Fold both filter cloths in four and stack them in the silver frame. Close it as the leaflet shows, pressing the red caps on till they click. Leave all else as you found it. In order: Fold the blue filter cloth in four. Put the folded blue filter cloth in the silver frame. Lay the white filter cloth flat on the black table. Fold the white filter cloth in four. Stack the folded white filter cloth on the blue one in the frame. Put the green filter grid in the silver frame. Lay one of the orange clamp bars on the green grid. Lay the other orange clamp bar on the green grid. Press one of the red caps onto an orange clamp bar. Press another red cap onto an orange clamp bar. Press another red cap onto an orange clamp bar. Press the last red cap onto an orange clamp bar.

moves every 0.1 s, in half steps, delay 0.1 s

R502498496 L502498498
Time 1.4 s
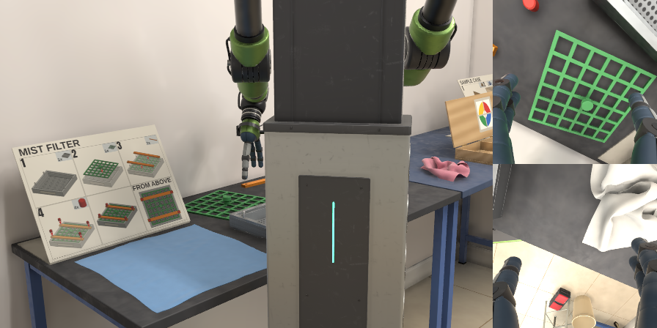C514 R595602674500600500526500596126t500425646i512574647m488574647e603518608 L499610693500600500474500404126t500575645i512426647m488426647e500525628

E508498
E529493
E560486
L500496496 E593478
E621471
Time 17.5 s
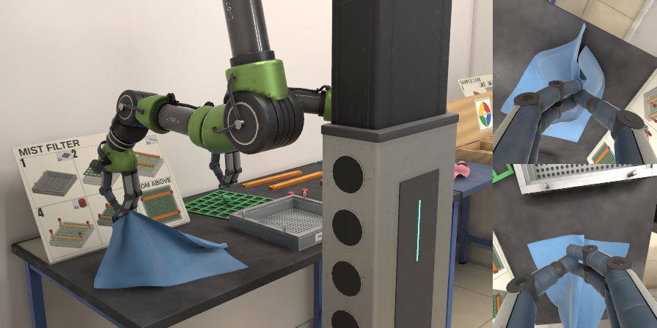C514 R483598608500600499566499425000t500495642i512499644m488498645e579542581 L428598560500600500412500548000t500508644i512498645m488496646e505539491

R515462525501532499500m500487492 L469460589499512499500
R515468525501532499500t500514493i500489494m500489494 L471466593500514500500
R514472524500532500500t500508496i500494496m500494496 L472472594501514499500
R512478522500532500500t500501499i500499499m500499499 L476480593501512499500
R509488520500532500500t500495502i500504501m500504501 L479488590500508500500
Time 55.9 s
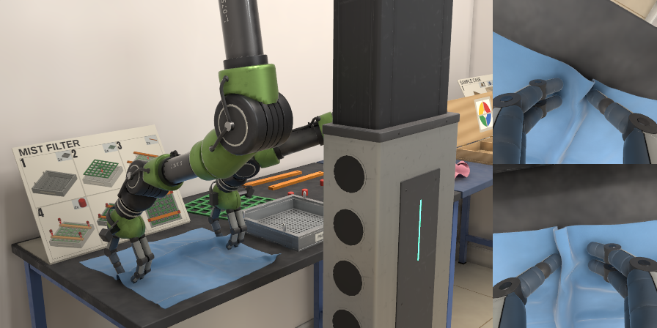C514 R482634605499600500566501425028t500477645i512522646m488522646e572542583 L430634559499600500412499547027t500522645i512479646m488478646e501540496

Rt500506500i500495500m500495500 Lt500496500i500504500m500504500
Rt500506500m500495500 Lt500496500i500504500m500504500
Ri500496500m500495500 Lt500496501i500504501m500504501
Rt500505500i500496500m500495500 Lt500496501i500504501m500504501
Rt500505500i500496500m500495500 Lt500496501i500504501m500504501
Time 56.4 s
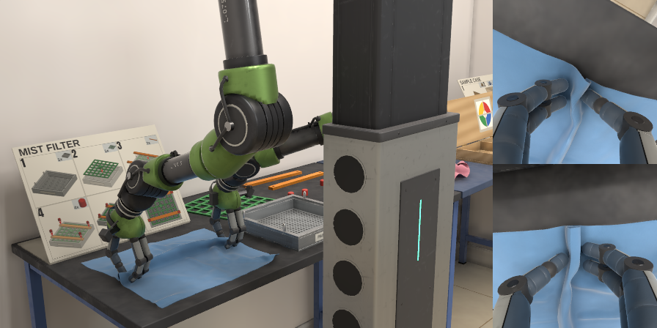C514 R483634605499600500566501425016t500484645i512517646m488516646e572542583 L430634559499600500412499547016t500516645i512484646m488483646e501540496

Ri500496500m500496500 Lt500495500i500505500m500505500
Rt500504500i500496500m500496500 Lt500495500i500505500m500505500
Rt500504501i500496501m500496501 Lt500495500i500505500m500505500
Ri500496501m500496501 Lt500496500i500505500m500505500
R503508500t500504500i500496500m500496500 Lt500495500i500505500m500505500
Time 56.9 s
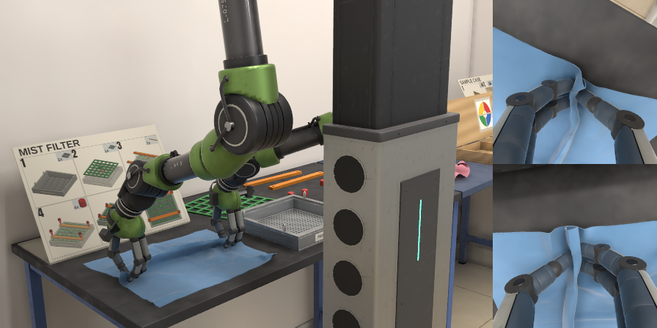C514 R483634605499600500566500425003t500490645i512512646m488510646e572542583 L430634559499600500412499547002t500510645i512490647m488490647e501540496

R503508500t500505500i500495500m500495500 Lt500501500i500501500m500505500
Rt500501500i500494500m500494500 Lt500501500m500506500
Lm500506499
R504506501i500494500m500499500 L501506499t500496498i500504498m500503498
Ri500493499m500500499 Lt500486494i500511496m500509495
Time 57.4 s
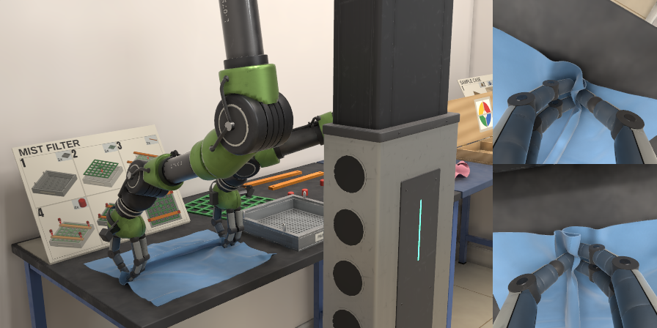C514 R483634605499600500566500425000t500492646i512507647m488506647e572542583 L430634559500600500412500547000t500510646i512491647m488496647e501540496

Rt500502499i500498499m500497499 Lt500478488i500517492m500515491
Rt500511495i500492496m500490496 Lt500477487i500519491m500517491
Rt500519489i500486492m500483492
R503506500t500525485i500481489m500479489 L501506499
Rt500524486i500481490
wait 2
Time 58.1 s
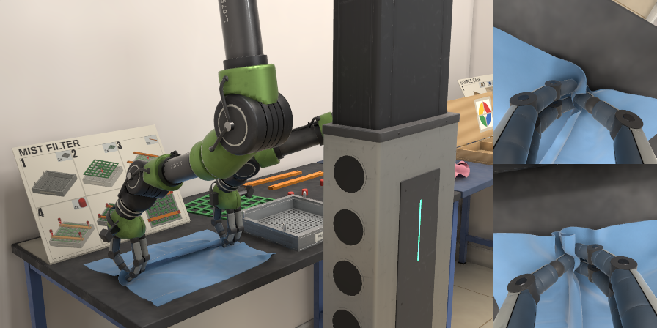C514 R483634605500600500566500425000t500493645i512505646m488504646e572542583 L430635559500600500412500547000t500507644i512494646m488496646e501540496

R504484498 L503484500
R503462497 L504462498
R501442496m500481490 L504442501
R501440496 L507438498
R504458496 L506456500
L504478498
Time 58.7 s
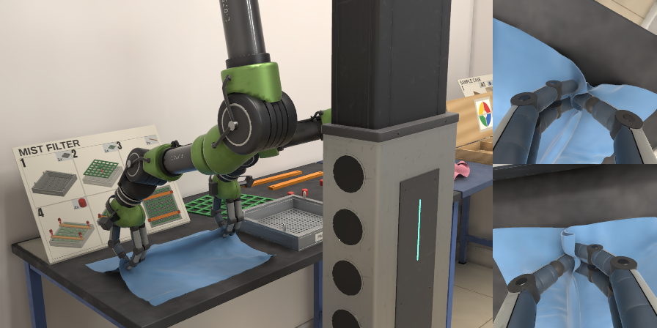C514 R483627605500600500566500425000t500493645i512505646m488504646e576542583 L431627559500600500412500547000t500507644i512495645m488496646e503540493

hold
hold
L500500500
hold
hold
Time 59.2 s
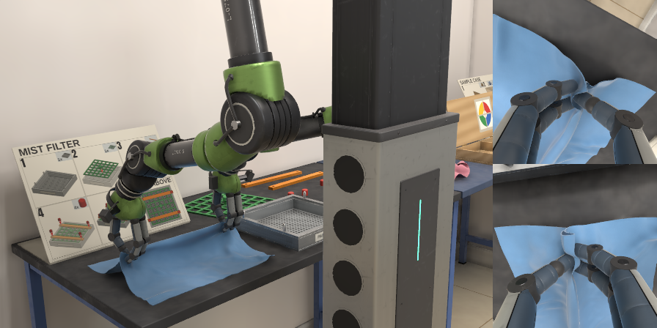C514 R483624605500600500566500425000t500493645i512505646m488504646e576542583 L431624559500600500412500547000t500507644i512495645m488496646e504539492

hold
hold
hold
R500462500 L501462501
R500424500 L501424501
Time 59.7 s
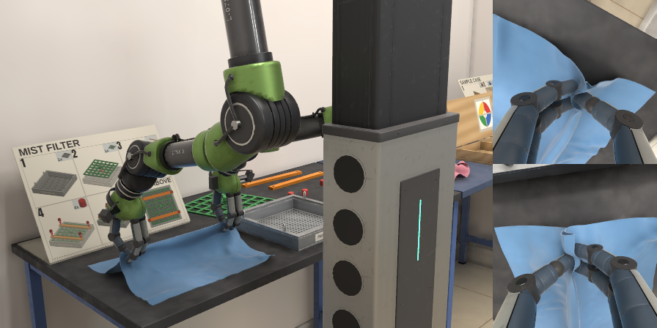C514 R483624605500600500566500425000t500493645i512505646m488504646e576542583 L431624559500600500412500547000t500507644i512495645m488496646e504539492

R500396497 L503396500500502500500
R501394496 L503392500
R501398499501500499500 L502396507
R503406503501504499500 L496406519
R506422511501512499500 L488424539500506497500
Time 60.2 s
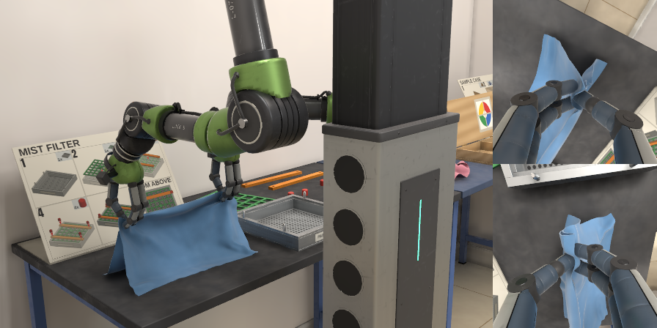C514 R483602604500600500566500425000t500493645i512505646m488504646e580542583 L431602560500600500412500548000t500507644i512495645m488496646e506538489

R508440518499522499500 L482440560500510497500
R509456525499530499500 L476454579500512500500
R511464527500532500500 L473462587500512500500
R512468528500532500500 L475470591500512500500
R511474527501532499500 L475474591500512500500
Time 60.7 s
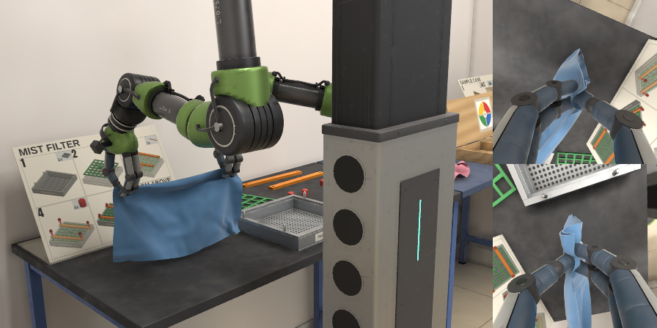C514 R484590609500600500551500414000t500493645i512505646m488504646e579542582 L426590575500600500416500555000t500507644i512495645m488496646e497541497

R509482525501532499500 L479482590500510500500
R508492524501530499500 L482490590
R506498522500530500500 L483498588501504499500
R505502521500530500500 L484502590503504500500
R503504520500530500500 L484504584501504501500
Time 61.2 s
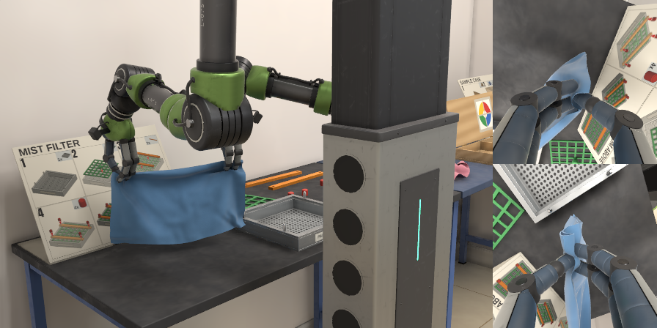C514 R486587615500600500529500404000t500493645i512505646m488504646e576542582 L421587595501600499420501559000t500507644i512495645m488496646e485542513

R505510515501528499500 L487508575501504501500
R506524500501520499500 L491522544
R505538480 L499538507
R508550453 L506550464
R512554432 L511552436
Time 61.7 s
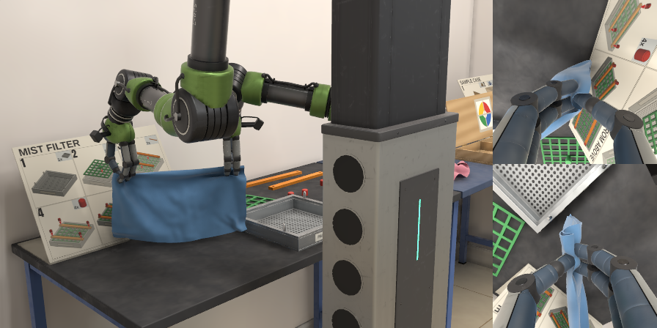C514 R487592616501600500513500401000t500493645i512505646m488504646e573542583 L419593606500600500421501561000t500507644i512495645m488496646e479541523

R516554419 L514554417
R514554415 L513552413
R513554416 L513554413
R512556418 L512556418
R512558423 L513558422500496500500
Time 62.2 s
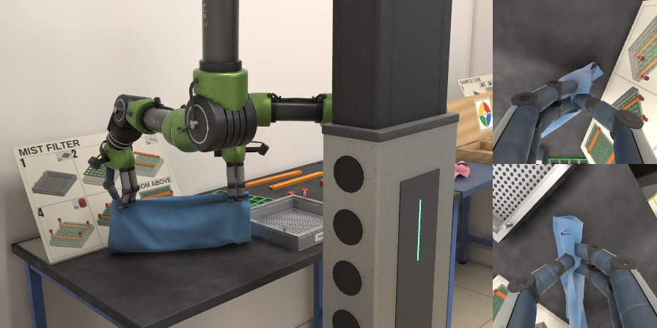C514 R489605598501600501513501401000t500493645i512505646m488504646e577542584 L422605589500600500421500561000t500507644i512495645m488496646e486542510

R512560426 L512558426500490500500
R513560430499502501500 L512560429499486501500
R512560432 L512562432499486501500
R512562435 L511562433499486501500
R511562436 L511562433500486500500
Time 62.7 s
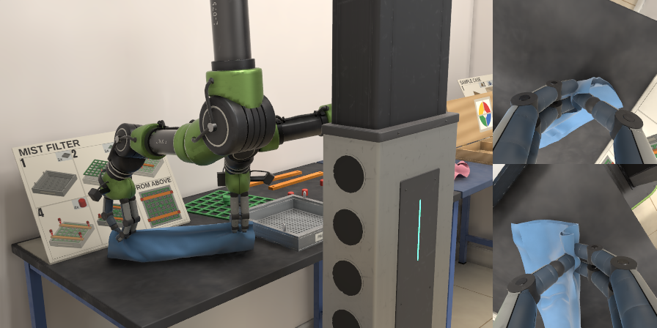C514 R491619582500600501513501401000t500493645i512505646m488504646e575542585 L424619573500600500416500555000t500507644i512495645m488496646e494542502

R512564435 L511562433500486500500
R509558437 L511560439500488500500
R509540456 L507540457499492501500
L504518479
hold
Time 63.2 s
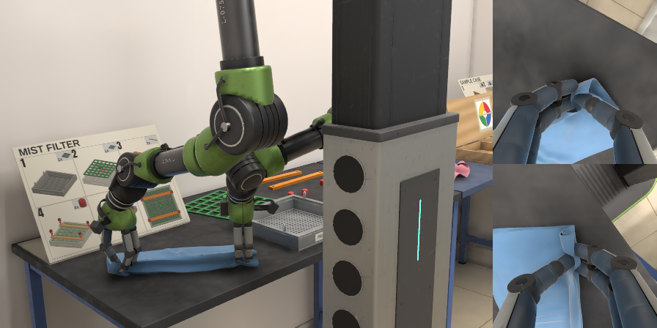C514 R493631569500600501513501401000t500493645i512505646m488504646e568542583 L425631560501600500412501547000t500506644i512495645m488496646e499541498

hold
hold
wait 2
R503500500 L501498499
hold
hold
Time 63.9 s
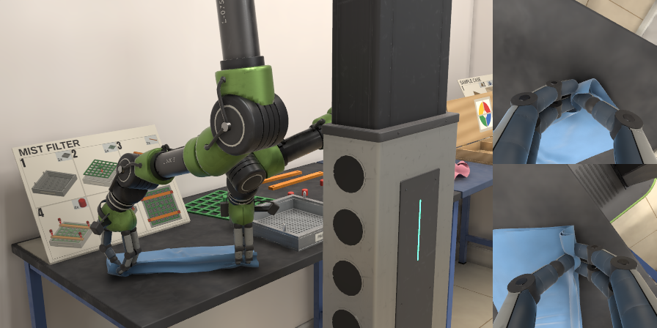C514 R493631569500600500513500401000t500493645i512505646m488504646e568542583 L425631560500600499412500547000t500506644i512495645m488496646e499541498

Rt500520489i500485492m500484492 Lt500482490i500512493m500514492
Rt500507496i500497497m500497497 Lt500495496i500501497m500502497
Rt500491500i500511500m500512500 Lt500510500i500489500m500488500
Rt500485501i500516501m500517501 Lt500516502i500485501m500484501
Rt500482502i500517501m500518501 Lt500518503i500484502m500483502
Rt500490501i500510501m500511501 Lt500510502i500491502m500491501
Rt500497500i500504500m500504500 Lt500503501i500497501
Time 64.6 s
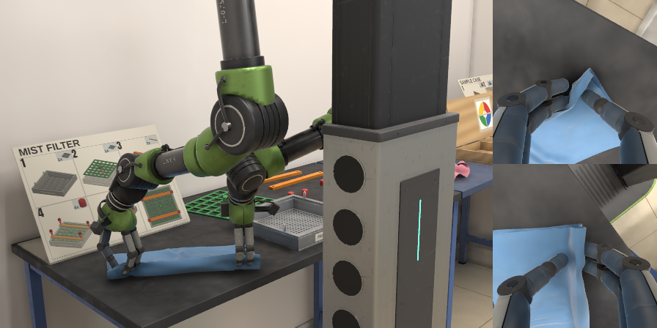C514 R493631569501600500513500401020t500481645i512518647m488518647e568542583 L425631560500600499412500547020t500519645i512482646m488482646e499541498

hold
R501484499m500499500 L503484500t500499500
R501458499i500499500 L503458500
R497438500500496500500t500492500i500508500m500508500 L504438498501498499500t500508500i500492500m500492500
R490434505500490500500 L508432497501496499500t500509500i500491500m500491500
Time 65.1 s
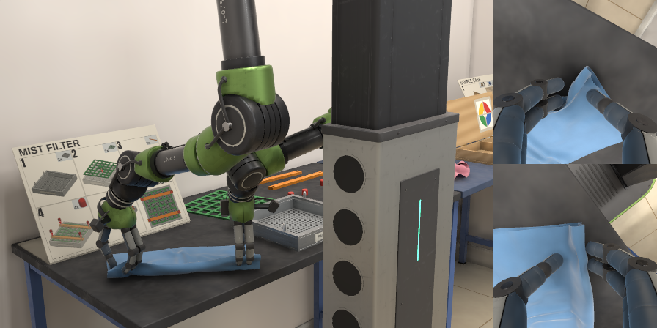C514 R493628569500600500513500401027t500477645i512522647m488521647e569542584 L425628560500600499412500547026t500522646i512479647m488479647e500541497

R475440512500482500500 L514440497500494500500
R458452521500470500500t500497500 L523450496500490500500
R447462527500462500500 L527462495500488500500
R443468532500458500500t500499500i500501500 L527468492500488500500
R449474537500456500500 L524476487500488500500
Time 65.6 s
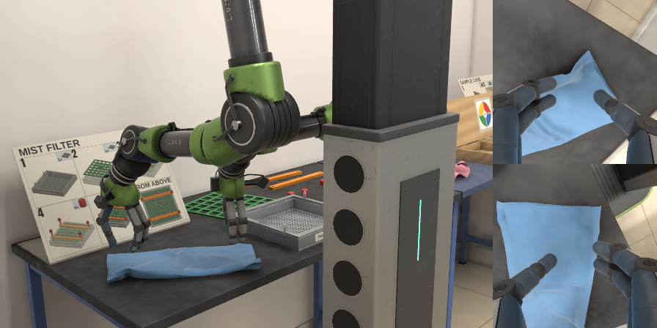C514 R487616572501600500529500404043t500470646i512529647m488530647e570542584 L429616559500600500409500542044t500531646i512470647m488470647e504539492

R453482541501456501500 L516482482500486500500
R457488542501456501500 L514488480500486500500
R457490542500456503500 L515490481500486500500
R449488543500456503500 L522488482500486500500
R439486539500456503500 L535486486500486500500
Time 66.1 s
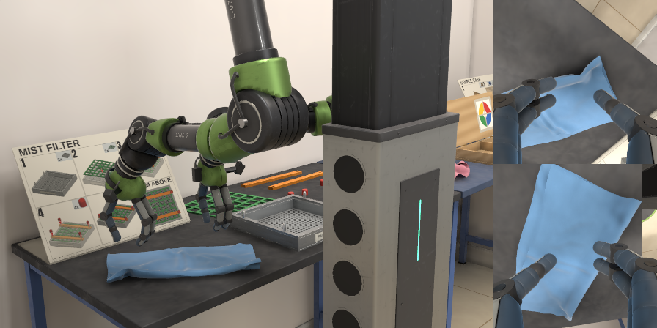C514 R477612580501600500557499418043t500469646i512530647m488530647e569542584 L432612556500600500406500533044t500531646i512470647m488470647e507538488

R429482535501458501500 L542482490500486500500
R423480529500458500500 L547480494500488500500
R423478524500456500500 L548478498499488499500
R424478517500456500500 L547478506499486499500
R425478512500456503500 L544478511500486500500
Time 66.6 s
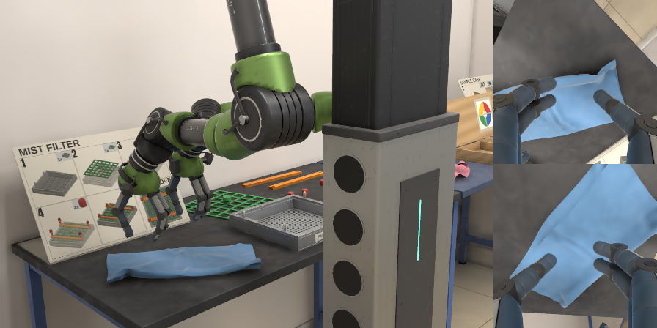C514 R460609589501600500583499444044t500469646i512530647m488530647e559542583 L441608554500600500403500522044t500531646i512470647m488470647e508536481

R427478511500458503500 L544480514500486500500
R442480506500464503500 L537482513500490500500
R466488504
hold
hold
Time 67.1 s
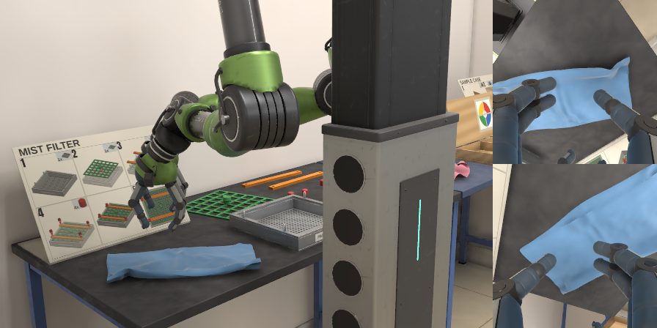C514 R446605591501600500595500469044t500469646i512530647m488530647e548540584 L449604556500600500401500514044t500531646i512470647m488470647e503535476

hold
hold
R503498500
R503498500 L503500500
R504498498
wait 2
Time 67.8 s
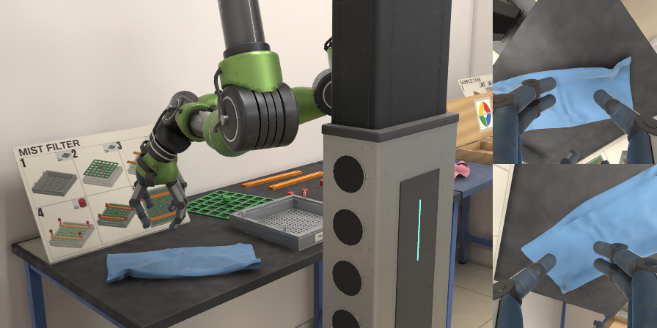C514 R445604591500600500595500470044t500469646i512530647m488530647e548540584 L449604556500600500401500513044t500531646i512470647m488470647e503535476

R503498500
hold
hold
B500496500
B499485499
B498472498
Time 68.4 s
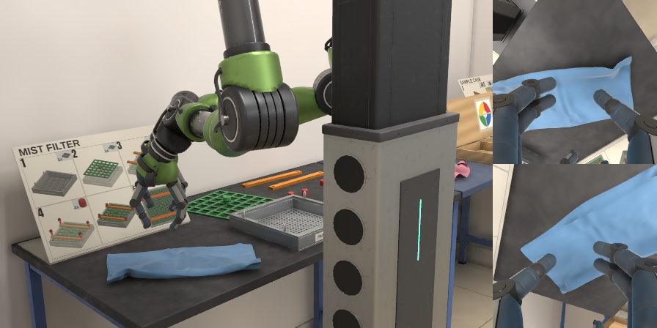C514 R446604592500600501595500470044t500469646i512530647m488530647e548540584 L450604557501600500401501513044t500531646i512470647m488470647e503535476

B498468498
B498476498
L506498503
hold
hold
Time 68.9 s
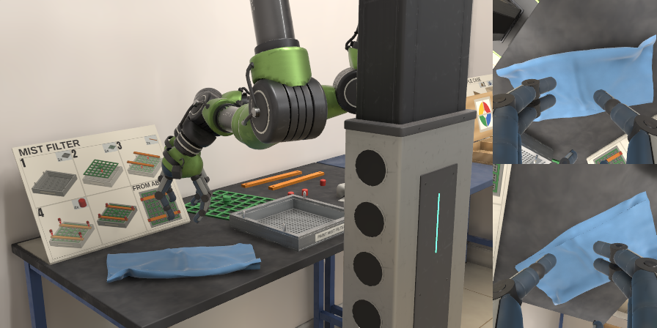C514 R458604601499600500595501469044t500469646i512530647m488530647e558540592 L462603566499600499401499514044t500531646i512470647m488470647e512535484

hold
hold
hold
hold
hold
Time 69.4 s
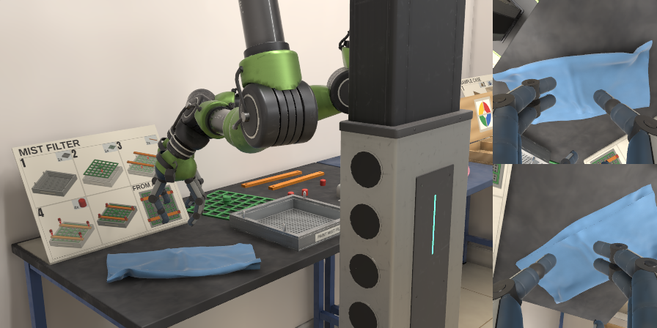C514 R455604599500600500595500470044t500469646i512530647m488530647e558540591 L459604564500600500401500514044t500531646i512470647m488470647e511535484

hold
hold
hold
hold
R503512497500498500500 L504512501500502500500
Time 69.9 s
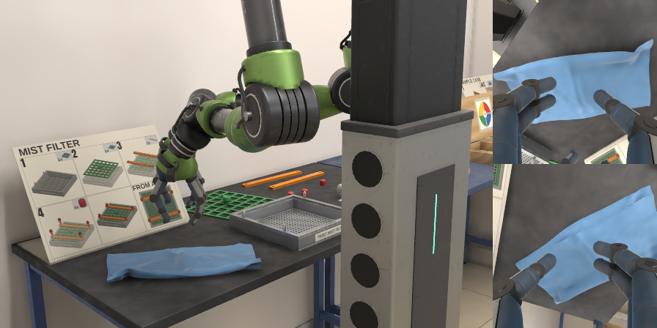C514 R455604599500600500595500470044t500469646i512530647m488530647e558540592 L459604564500600500401500514044t500531646i512470647m488470647e512535484

R502546489500496500500 L506546503500508500500
R501580479500492500500 L506580503499514501500
R499598472499490501500 L504598501499516501500
R498596476499492501500 L504596501501514501500
R499586483 L504584498
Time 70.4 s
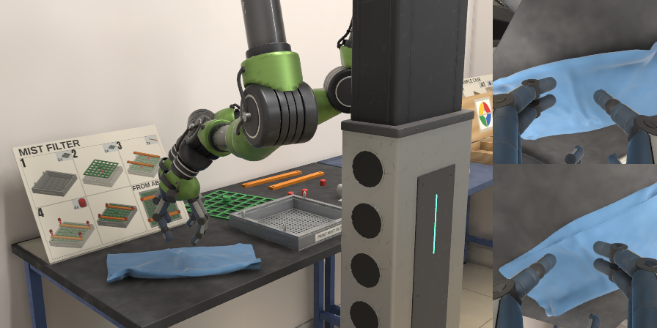C514 R455618595500600500597500474044t500469646i512530647m488530647e555539591 L460618565500600499402500522044t500531646i512470647m488470647e511536486

R503576491 L504572498
R503568497 L503564500
R504558498 L503556500
R503538500 L503538500
R503520500 L503520500
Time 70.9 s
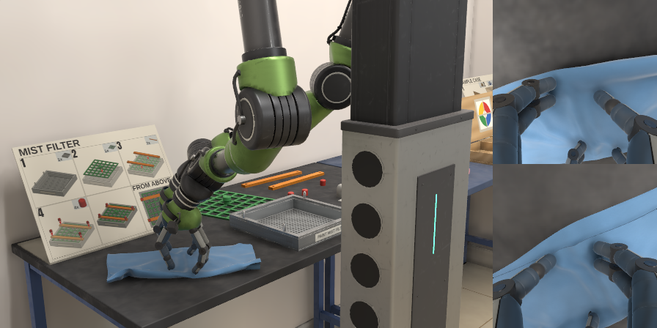C514 R454634594500600500597500475043t500469645i512530647m488530647e547537591 L460634565500600500403500524044t500531646i512470647m488470647e509538490

R506516500500498500500 L503512497
R506512500t500505500i500495500m500495500 L501510499t500495500i500505500m500505500
R506508500t500505500 L501508499
R504506501 L501506499
Rt500504500i500496500m500496500 Lt500495500i500504501m500504501
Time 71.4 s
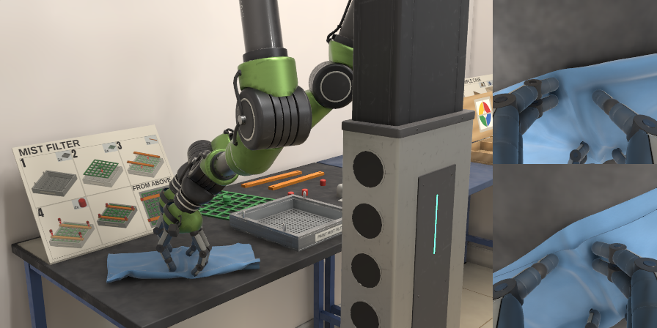C514 R454634594500600500597500476039t500472645i512528646m488528646e546536591 L460634565499600501403499524039t500529646i512473646m488473646e508538491

Rt500504500i500496500m500496500 Lt500495500i500504501m500504501
Rt500504500m500496500 Lt500495500i500504500m500504500
Rt500504500i500496500m500496500 L501504496t500495500i500505500m500505500
R506508500t500504501m500496501 Lt500495500i500505500m500505500
Rt500504501i500497501m500496501 Lt500495500m500505500
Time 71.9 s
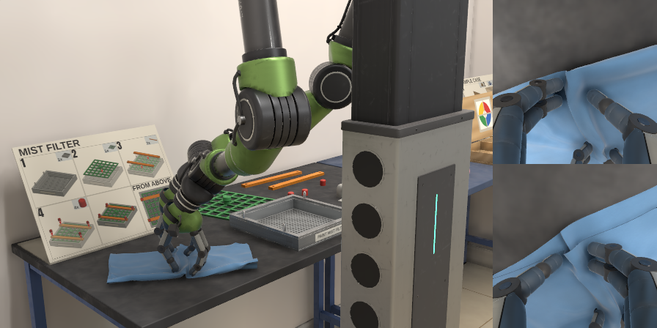C514 R454634594500600500597500476028t500477645i512523646m488522646e547537591 L460634565500600501403500524026t500523645i512479646m488479646e508538491

Rt500504501i500497501m500496501 L501506499t500495500i500504500m500505500
R507508501t500505500i500496501m500495500 Lt500495500i500504500m500505500
R507508501t500506500i500495500m500495500 L503506497t500496500i500504500m500504500
R507506501t500506500i500495500m500495500 Lt500496500i500504500m500504500
Rt500505500i500495500m500495500 Lt500496500i500504500m500504500
